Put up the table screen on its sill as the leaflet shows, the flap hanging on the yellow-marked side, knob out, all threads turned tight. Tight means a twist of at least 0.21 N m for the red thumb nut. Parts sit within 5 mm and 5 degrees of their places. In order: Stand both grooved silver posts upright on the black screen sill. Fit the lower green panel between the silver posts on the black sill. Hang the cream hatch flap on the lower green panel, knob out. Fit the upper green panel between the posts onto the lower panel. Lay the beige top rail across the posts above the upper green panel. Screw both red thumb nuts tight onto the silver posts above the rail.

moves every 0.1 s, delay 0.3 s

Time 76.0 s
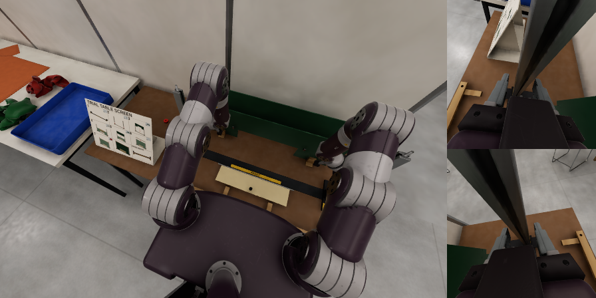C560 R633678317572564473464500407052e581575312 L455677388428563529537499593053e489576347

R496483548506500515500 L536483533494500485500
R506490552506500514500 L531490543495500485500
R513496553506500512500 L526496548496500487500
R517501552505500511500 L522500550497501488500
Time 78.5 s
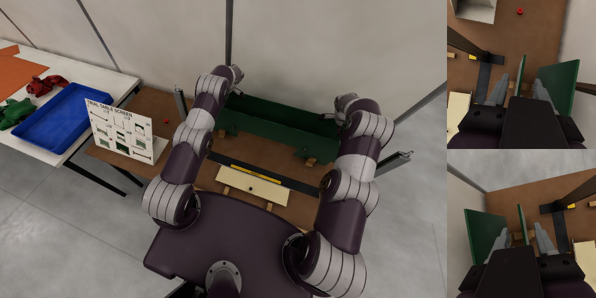C560 R638676363544589485463502407052e585593316 L482675424458589518536498593053e488594354

R499514499 L500514498
R499506498 L500506498
hold
L499499499
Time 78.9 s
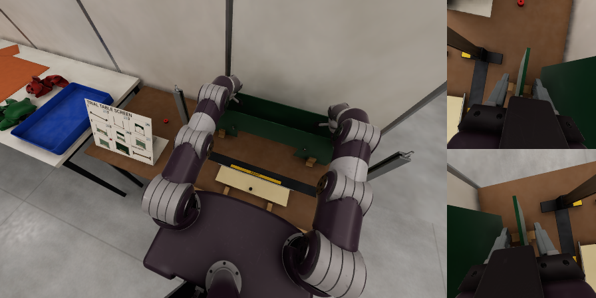C560 R638687362543589485463502407052e586600317 L482686424458589518536498593053e489601355

hold
hold
hold
hold
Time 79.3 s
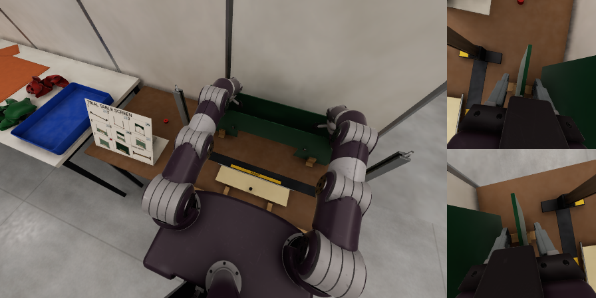C560 R638689362543589485463502407052e586601317 L482688424458589518536498593053e489603355

L499498498
hold
hold
R499499498
L500499498
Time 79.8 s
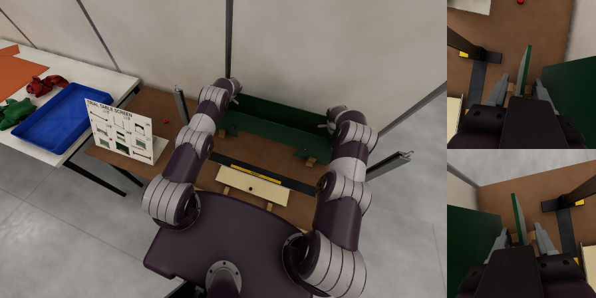C560 R638689362543589485463502407052e586601317 L482687424458589518536498593053e489602355

hold
R499498498500500500460 L499498498501500500460
R499498498500500500460 L499499498501500500460
R499499499500500500460 L499499498500500500468
R500499499500500500483
hold
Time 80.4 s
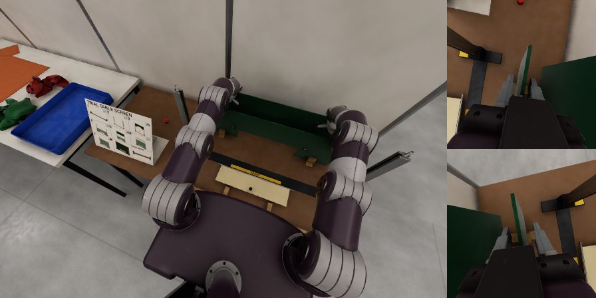C560 R638689362543589485463502407017e586601317 L482687424458589519536497593013e489601355

hold
R499496498 L500495498
R499490498 L500489498
R499478498 L500477498
R499464498 L499464498
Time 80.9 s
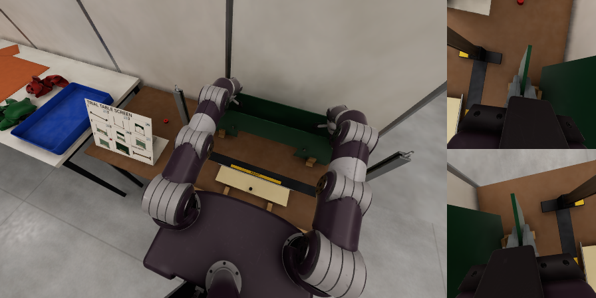C560 R638689362543589485463502407010e586601317 L482687424458589519536498593011e489602355

R498454496 L499454496
R497449493 L498450493
R496447491 L497448490
R495446488 L495446488
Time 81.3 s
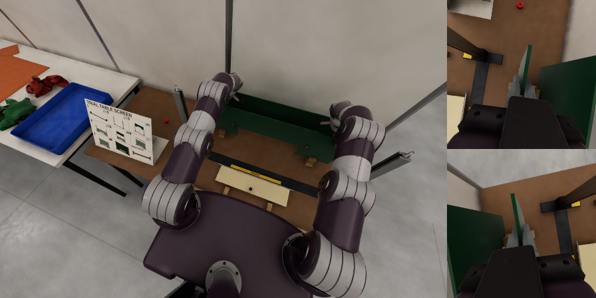C560 R637678362543589485463502407010e585590315 L482677423457589519536498593011e488591353

R494445486499500500500 L495444487
R493444485 L495444486
R494444485 L495444485
R493444485 L494444485499499500500
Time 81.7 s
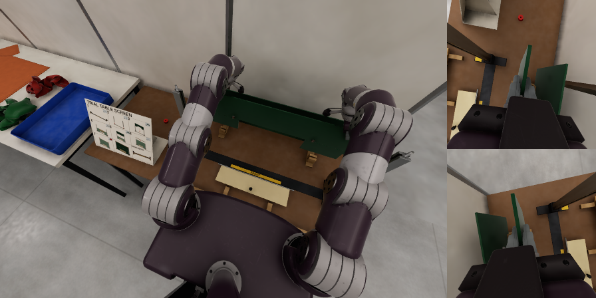C560 R636656359543589485464502407010e582572309 L481655420458589519536497593011e486573347

R493444485 L495444486
R494444486 L495445486
R494445486 L495445485
R494445486499500500500 L495444485
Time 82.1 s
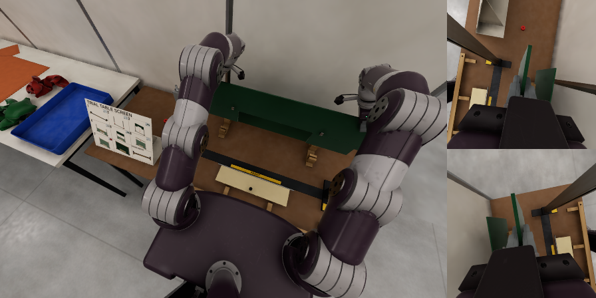C560 R634633353543589485464501407010e578558301 L479631414457589518536498593011e483559339

R493444486 L495444485
R493444486 L495444486500500500500
R492447484 L494447484
R491453480 L493453480
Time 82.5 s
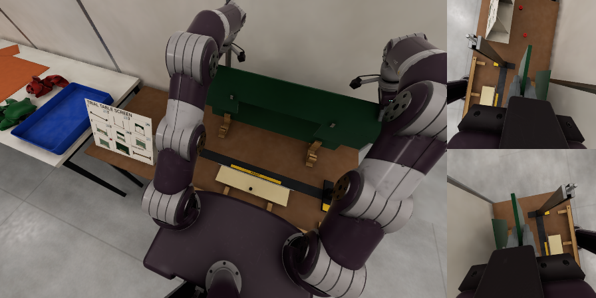C560 R632610348542589484464501407010e575550294 L477608409457589518536499593011e480551332

R489462473 L490462473
R485474464 L487474464
R483485459 L485484459
R483492459 L484492459
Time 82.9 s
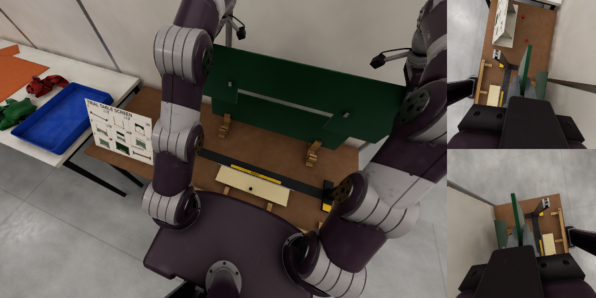C560 R630591342542589484463501407010e573546289 L474590403457589517536499593011e478547327

R486497467 L487497466
R490499478 L492499477
R494499488 L496499488
R496499493 L498499494
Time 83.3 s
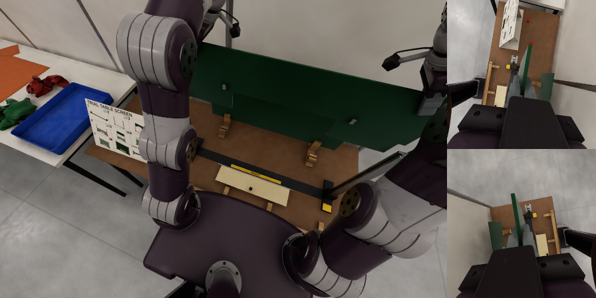C560 R623584325543589484463501407010e565535272 L468583386457589518536498593011e472535308

L499498496
L499498496
R498498497
hold
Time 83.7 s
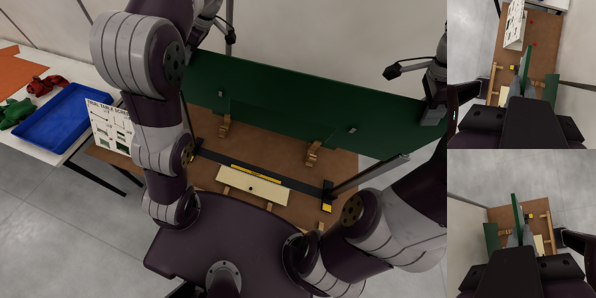C560 R621584320543589484463501407010e563533268 L466583381457589518536499593011e471533304

hold
hold
R499498500 L501500500
R500499501 L501501500
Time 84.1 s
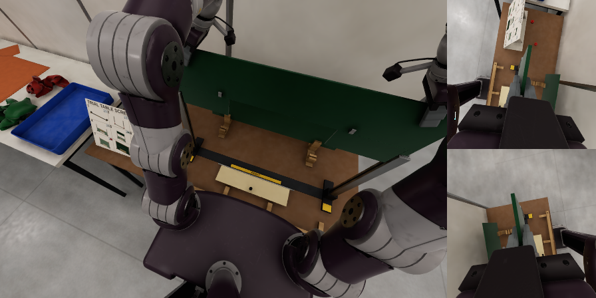C560 R621584320543589484463501407010e563533268 L466583380457589518536499593011e471533304

R500499503499500499500 L502503502
R501500504 L502504503500500499500
R501502504500500499500 L502506503
R501503503 L502506502
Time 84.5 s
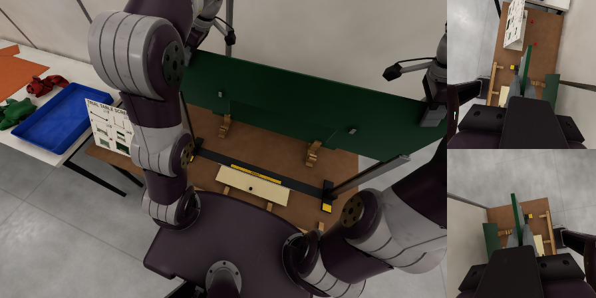C560 R621584320543589483463500407010e563533269 L466584381457589517536499593011e471534305

R500504501 L500506500
R498505499 L499505499500500500500
R497504499 L498504499
R496503499 L497502499
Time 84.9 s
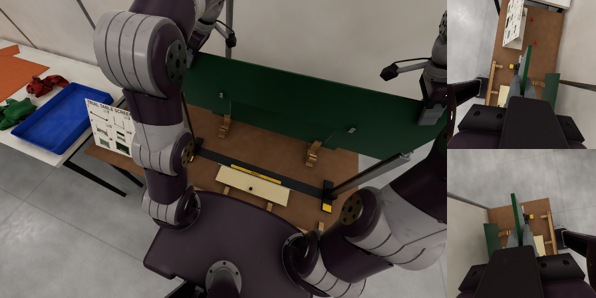C560 R622586322544588483463500407010e564534270 L467587383458589517536499593011e471534306

R497505499 L498503499
R499506499 L500504498
R500505499500500500500 L501503498
R500503498 L501501498500500500500
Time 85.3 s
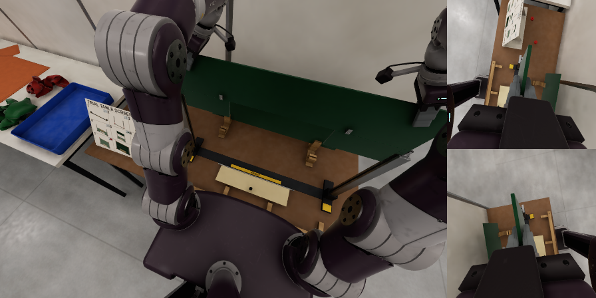C560 R621588323544588483463501407010e563534270 L466589383458589517536499593011e471534307

L500500498
R499499499
hold
hold
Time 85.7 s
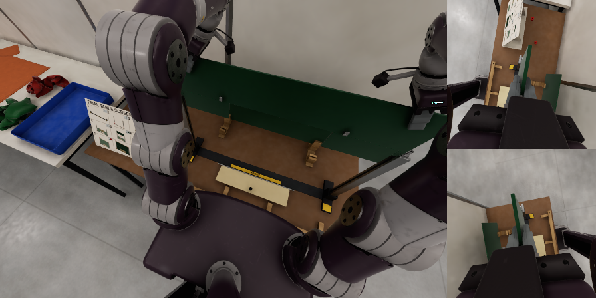C560 R622591322543589483463500407010e564534270 L466591383457589517536499593011e471534307

R499503498 L500503498
R500510498500500500500 L501508498
R500519498 L501517498500500500500
R500529498 L501527498
R500539498 L501538498500500500500
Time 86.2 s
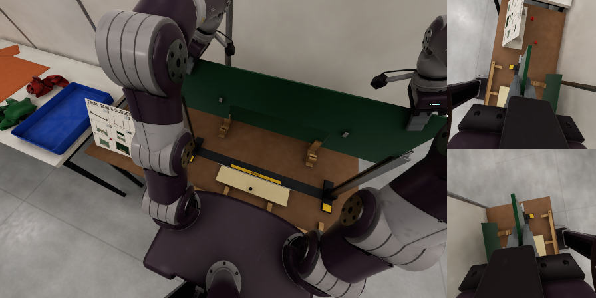C560 R622593323543589484463501407010e564534271 L466593383457589517536499593011e471534307

R499545499 L501545498
R499549499 L500549498
R498550498 L500550498
R498551498 L500551498
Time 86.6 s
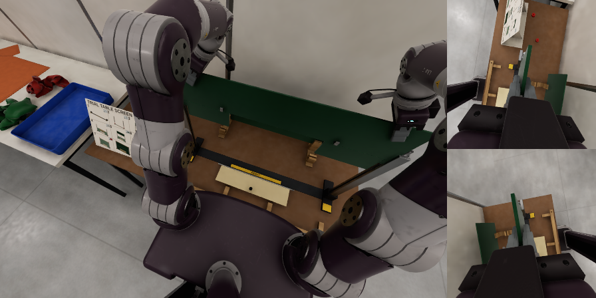C560 R622610322543589484463501407010e566535274 L467609383457589517536499593011e473536310

R498551498 L500551497
R498551498500500501500 L500551498
R498551499 L500551498
R498551499 L500551498
